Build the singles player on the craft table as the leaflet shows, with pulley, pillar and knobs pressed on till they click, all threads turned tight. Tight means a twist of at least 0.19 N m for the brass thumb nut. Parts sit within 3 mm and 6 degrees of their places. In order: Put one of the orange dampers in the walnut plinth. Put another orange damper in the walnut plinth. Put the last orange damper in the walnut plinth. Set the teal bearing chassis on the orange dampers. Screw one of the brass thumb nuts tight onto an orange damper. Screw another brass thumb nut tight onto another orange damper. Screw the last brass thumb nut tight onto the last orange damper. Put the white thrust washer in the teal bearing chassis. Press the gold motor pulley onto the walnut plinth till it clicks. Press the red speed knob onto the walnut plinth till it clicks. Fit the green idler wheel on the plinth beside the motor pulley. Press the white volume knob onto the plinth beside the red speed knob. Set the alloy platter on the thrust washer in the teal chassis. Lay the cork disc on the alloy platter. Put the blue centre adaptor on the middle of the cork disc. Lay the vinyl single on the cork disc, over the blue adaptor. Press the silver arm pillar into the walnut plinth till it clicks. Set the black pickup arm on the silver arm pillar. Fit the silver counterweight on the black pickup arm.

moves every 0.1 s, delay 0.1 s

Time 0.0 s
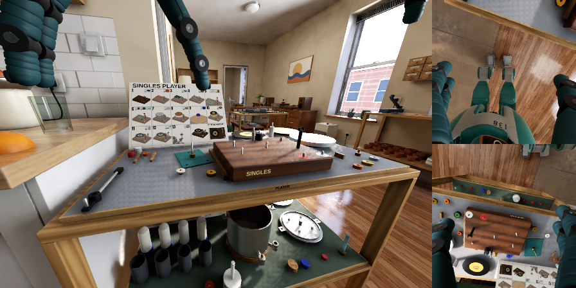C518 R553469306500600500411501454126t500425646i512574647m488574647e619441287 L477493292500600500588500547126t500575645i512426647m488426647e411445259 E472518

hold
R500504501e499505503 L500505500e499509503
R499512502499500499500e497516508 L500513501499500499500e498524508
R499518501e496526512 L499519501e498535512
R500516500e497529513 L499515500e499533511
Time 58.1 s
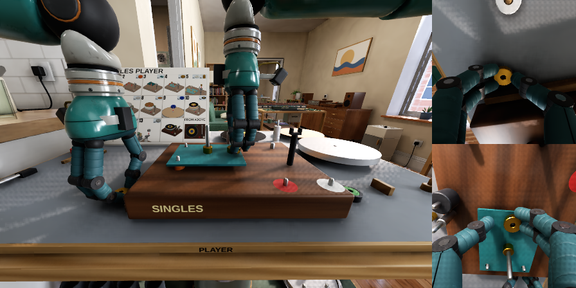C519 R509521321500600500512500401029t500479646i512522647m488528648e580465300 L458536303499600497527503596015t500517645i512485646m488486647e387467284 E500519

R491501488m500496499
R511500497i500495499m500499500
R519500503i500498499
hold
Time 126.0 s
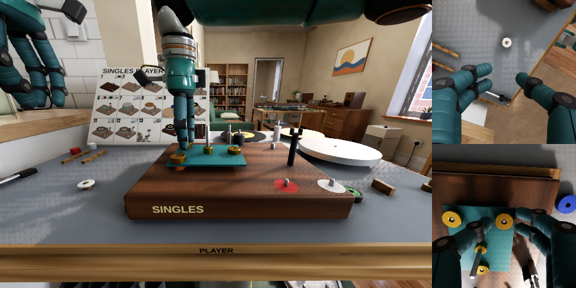C519 R484522326500600500492500600028t500477646i512523647m488522647e554466303 L432499307500600500542500409030t500524646i512477647m488477647e372449264 E500519

R500501500500502500500t500505500i500495500m500494500
R500501500500502500500t500505500i500494500m500494500
R500501500500503500500t500501500i500494500m500494500
R500501500500506500500i500494500m500499500
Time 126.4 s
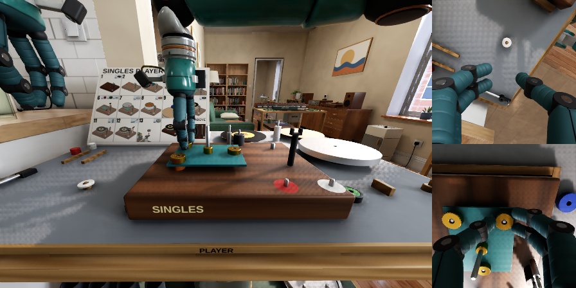C519 R484522326500600500494500600018t500481646i512517647m488517647e554466303 L432499307500600500542500409030t500524646i512477647m488477647e372449264 E500519

R499501500499524500500i500494500m500500499
R499501500499544500500t500503499i500499499m500496498
R499501500500553500500t500520492i500488495m500483494
R500501500500551500500t500533482i500478488m500471487
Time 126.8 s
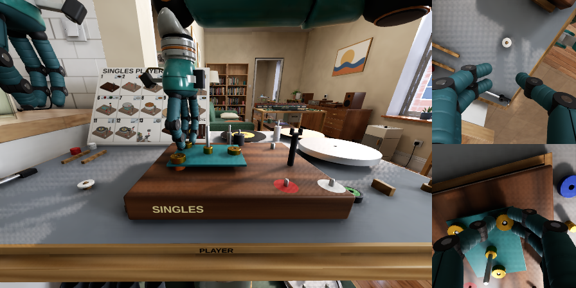C519 R483522326500600500529500596016t500481646i512512647m488517647e554466303 L432499307500600500542500409030t500524646i512477647m488477647e372449264 E500519

R501500499499533500500t500541470i500470482m500460477
Rt500536474m500458475
R501502499500502499500t500532476i500483490m500459477
R501502500500500499500i500486491
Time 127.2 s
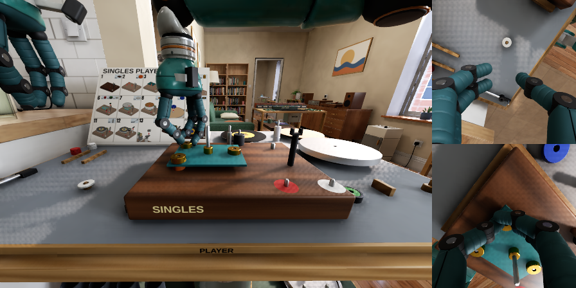C519 R483522326499600500571501570000t500492642i512495639m488518648e553466303 L432499307500600500542500409030t500524646i512477647m488477647e372449264 E500519

hold
Rt500526483i500489493m500468485
R501502500500498500500t500509496i500496498m500489497
R501501500500496500500t500499500i500501500m500501500
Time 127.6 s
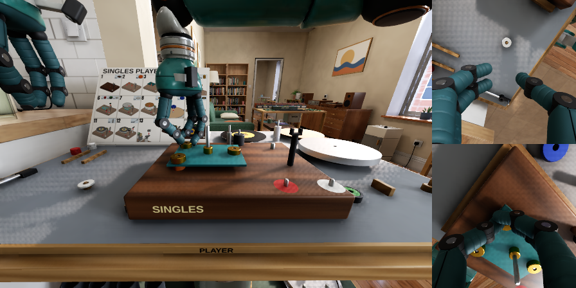C519 R483522327500600500571500570000t500492642i512495640m488517648e553466303 L432499307500600500542500409030t500524646i512477647m488477647e372449264 E500519

R501501499500496500500t500498500i500502500m500502500
R501501499500492499500t500497500i500502500m500503500
R501501499500474500500t500496501i500503500m500504500
R501501499500455500500t500491502i500517504m500506499
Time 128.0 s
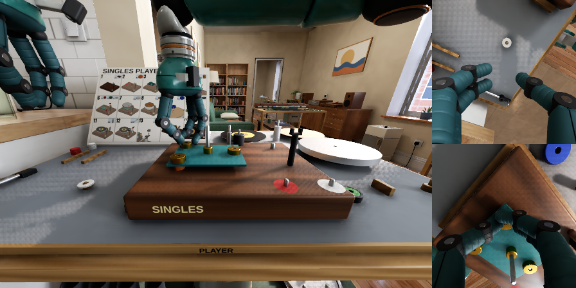C519 R483521326500600500557500582002t500490642i512498640m488521648e553466303 L432499307500600500542500409030t500524646i512477647m488477647e372449264 E500519

R501501500500446500500t500488503i500520505m500502499
R501501500501448500500t500486504i500518505
R501501501501467500500i500517506
R501502501500487500500t500497501i500517506m500499500
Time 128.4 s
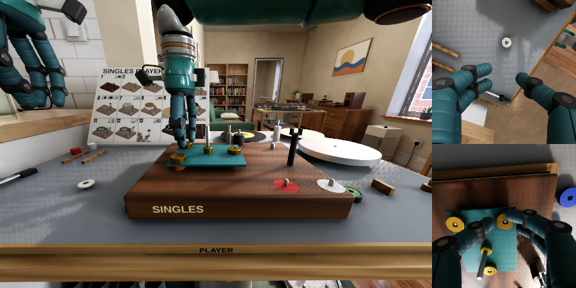C519 R483521326500600500497500600022t500478645i512510642m488523647e554466303 L432499307500600500542500409030t500524646i512477647m488477647e372449264 E500519

Ri500518506
Rt500501500i500519506
Rt500501500i500502500
Ri500496499
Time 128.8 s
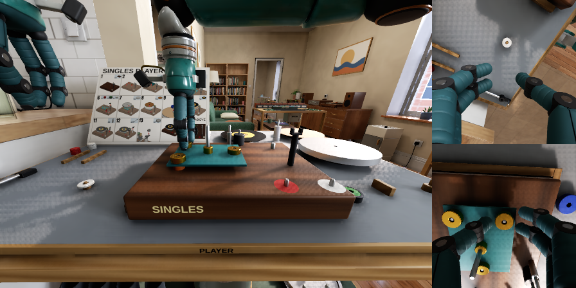C519 R484522326500600500492500600032t500476645i512528648m488522647e554466303 L432499307500600500542500409030t500524646i512477647m488477647e372449264 E500519

Rt500505500i500491499m500494500
R500500500500502500500i500493499
Rt500505500i500493499m500494500
R500501500500502500500t500505500i500494500m500494500
